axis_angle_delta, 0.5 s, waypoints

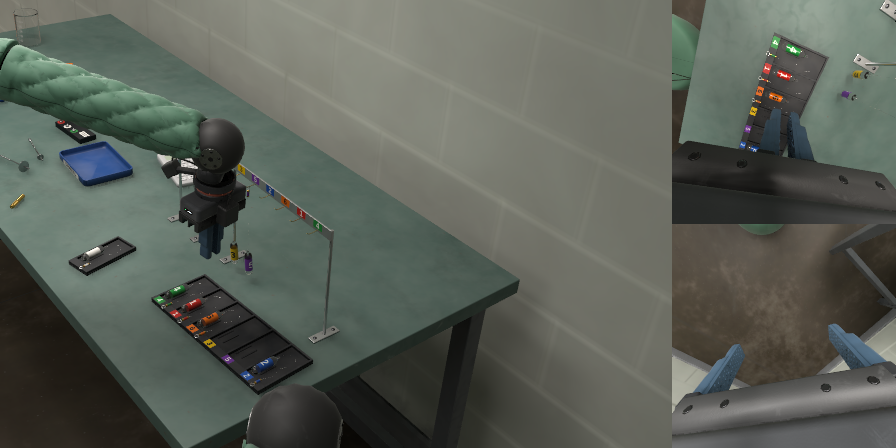R 641 24 214, 0 0 -100, 0 100 0, 110. L 472 691 156, -7 7 -100, 62 79 1, 10. Camera 644 -521 998, 3 84 -54, 100 1 7

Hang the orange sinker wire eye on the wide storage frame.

right position: 0.1 -0.2 -0.1; rotation: 0.08 0.81 0.58 0.1
left position: -0.6 -4.6 -6.7; rotation: -0.03 -0.10 0.99 55.7
